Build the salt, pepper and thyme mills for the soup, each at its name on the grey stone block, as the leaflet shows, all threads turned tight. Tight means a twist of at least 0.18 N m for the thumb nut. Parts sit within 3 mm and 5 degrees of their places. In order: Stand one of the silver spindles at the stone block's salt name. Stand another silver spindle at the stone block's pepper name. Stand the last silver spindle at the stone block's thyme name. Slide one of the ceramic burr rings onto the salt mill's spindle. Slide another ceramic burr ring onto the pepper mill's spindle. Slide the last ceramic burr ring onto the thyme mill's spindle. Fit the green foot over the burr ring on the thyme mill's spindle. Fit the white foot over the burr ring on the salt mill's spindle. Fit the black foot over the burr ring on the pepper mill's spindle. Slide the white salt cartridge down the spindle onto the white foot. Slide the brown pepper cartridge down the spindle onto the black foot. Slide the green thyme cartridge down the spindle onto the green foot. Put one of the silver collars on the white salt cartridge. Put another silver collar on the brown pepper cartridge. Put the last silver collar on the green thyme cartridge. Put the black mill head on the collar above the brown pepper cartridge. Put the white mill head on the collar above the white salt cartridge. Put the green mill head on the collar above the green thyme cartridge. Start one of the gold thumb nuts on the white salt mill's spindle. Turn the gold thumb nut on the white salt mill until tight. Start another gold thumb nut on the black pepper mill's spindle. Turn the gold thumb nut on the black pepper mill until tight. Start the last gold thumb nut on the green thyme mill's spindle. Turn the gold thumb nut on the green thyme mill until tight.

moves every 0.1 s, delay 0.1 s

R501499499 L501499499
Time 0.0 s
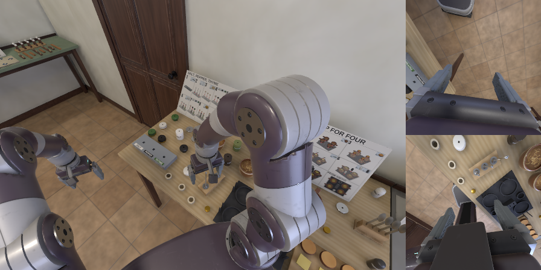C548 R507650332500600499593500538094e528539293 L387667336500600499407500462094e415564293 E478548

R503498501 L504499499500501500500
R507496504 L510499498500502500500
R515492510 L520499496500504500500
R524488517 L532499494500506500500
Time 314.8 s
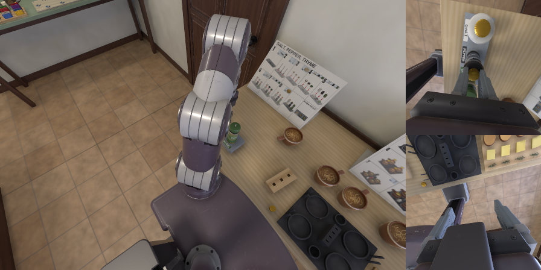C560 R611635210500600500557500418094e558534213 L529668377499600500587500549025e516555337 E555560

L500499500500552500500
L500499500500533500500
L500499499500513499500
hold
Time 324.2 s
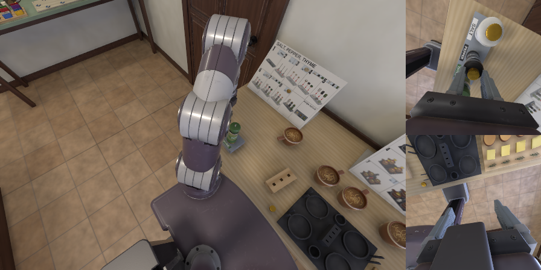C560 R611635210500600500557500418094e558534213 L528668377500600500559499581036e515556338 E555560

L500499499500445500500
L500500499500444499500
L500500499499444499500
L500499500499444499500
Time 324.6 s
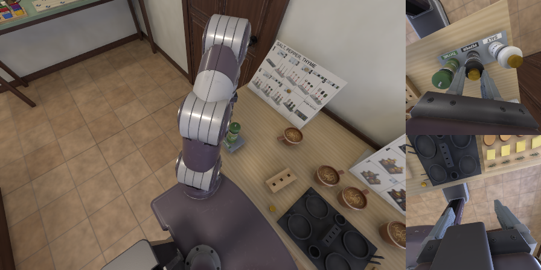C560 R611635210500600500557500418094e558534213 L528668377500600501481499598036e516555337 E555560

L500499500500444499500
L499499499500445500500
L499499499500445500500
L500499499500444499500
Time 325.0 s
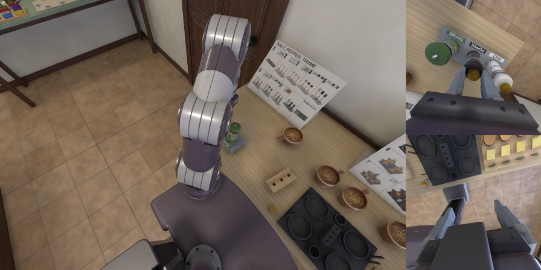C560 R611635210500600500557500418094e558534213 L528668377500600501415499553036e516555337 E555560

L500499499500444499500
L500499499500444499500
L500500500500445499500
L500500499500445499500
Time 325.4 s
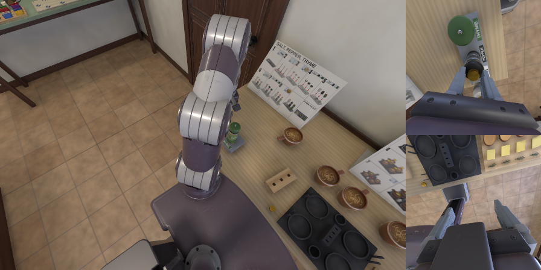C560 R611635210500600500557500418094e558534213 L529668377500600501404500473036e516555337 E555560

L499499499500444499500
L500499499500444499500
L500499499500444499500
L500499499500444499500
